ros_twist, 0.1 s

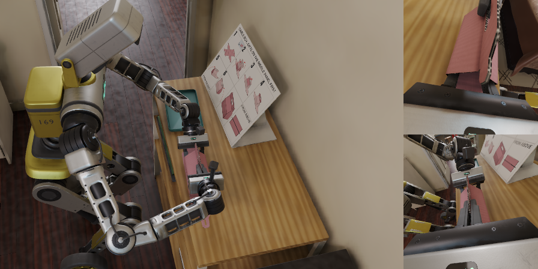R 420 -177 105, -7 91 -42, 100 8 0, 4. L 414 -109 18, 6 -77 -64, -100 -8 0, 44. Base. Camera 255 -1052 1316, 12 64 -76, 99 -10 6

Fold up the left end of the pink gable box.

right_twist: {linear: {x: 0.000, y: 0.000, z: 0.000}, angular: {x: 0.00, y: 0.00, z: 0.00}}
right_gripper: {position: 0.006}
left_twist: {linear: {x: -0.008, y: 0.060, z: 0.011}, angular: {x: 0.13, y: 0.02, z: 0.00}}
left_gripper: {position: 0.045}
cmd_vel: {linear: {x: 0.000, y: 0.000}, angular: {z: 0.00}}
